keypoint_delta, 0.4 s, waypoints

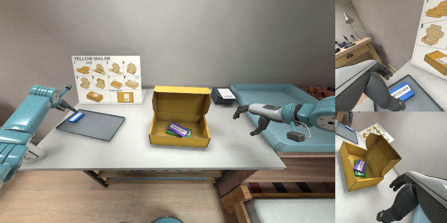R 319 350 308, -8 98 17, -42 -19 89, 71, tips 15 4 124, 21 90 125, 4 90 125. L -583 434 499, 10 93 34, 96 0 -28, 71, tips 15 -4 125, 22 -90 125, 4 -90 125. Base. Head 0 42. Camera 1428, 0 67 74, 100 0 0

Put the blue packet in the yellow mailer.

R500500500502501496498499504t500500500i500500500m500500500 L503570501503500500494500501t500500500i500500500m500500500 B500500500 E501500
